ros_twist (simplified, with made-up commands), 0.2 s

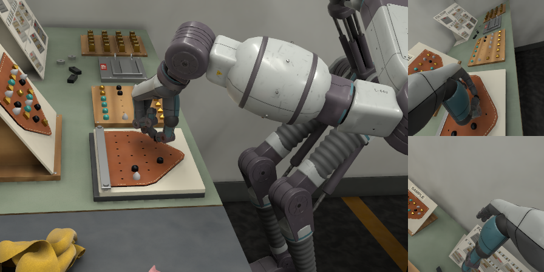R 773 -186 1200, 0 0 -100, 100 0 0, 119, tips 21 -14 152, 30 130 154, 6 130 155. L 639 310 824, -1 5 -100, -39 92 5, 0, tips 24 -43 134, 28 -70 136, 9 -56 79. Camera 1036 1355 1357, -40 -81 -42, -91 41 8

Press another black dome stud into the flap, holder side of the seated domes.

right_twist: {linear: {x: 0.000, y: -0.001, z: 0.000}, angular: {x: 0.00, y: 0.00, z: 0.00}}
right_gripper: {position: 0.119}
right_thumb: {thumb_x: 0.000, thumb_y: 0.000, thumb_z: 0.000}
right_index: {index_x: 0.000, index_y: 0.000, index_z: 0.000}
right_middle: {middle_x: 0.000, middle_y: 0.000, middle_z: 0.000}
left_twist: {linear: {x: 0.002, y: -0.002, z: -0.010}, angular: {x: 0.00, y: 0.00, z: 0.00}}
left_gripper: {position: 0.000}
left_thumb: {thumb_x: 0.000, thumb_y: 0.000, thumb_z: 0.000}
left_index: {index_x: 0.000, index_y: 0.000, index_z: 0.000}
left_middle: {middle_x: 0.000, middle_y: 0.000, middle_z: 0.000}
